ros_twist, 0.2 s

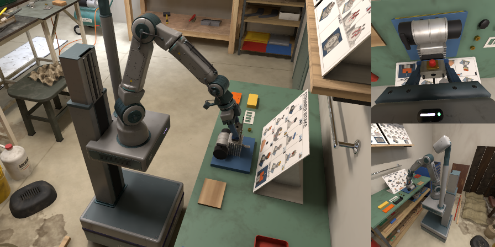R 539 41 145, 42 1 -91, -2 100 1, 58. Base. Camera 621 -967 987, -23 74 -63, 96 30 0

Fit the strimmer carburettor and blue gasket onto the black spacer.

twist: {linear: {x: -0.004, y: -0.001, z: -0.021}, angular: {x: 0.00, y: 0.00, z: 0.00}}
gripper: {position: 0.053}
cmd_vel: {linear: {x: 0.000, y: 0.000}, angular: {z: 0.00}}
